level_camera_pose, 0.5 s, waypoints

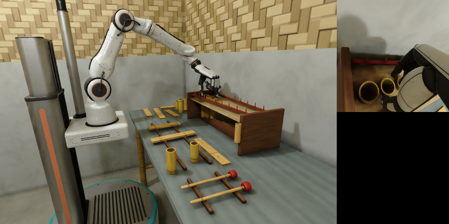R 250 254 1188, 1 100 0, 93 -1 -37, 34, tips 21 28 176, 21 105 178, 8 62 105, -14 57 93, -31 56 84. Base. Camera 434, -1 29 96, 100 4 0
R562563547501600500593499463034t500500500i500500500m500500500r500500500l500500500 B500500500

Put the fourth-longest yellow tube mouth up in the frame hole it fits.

R562550552501600500593499463036t500498500l501500500
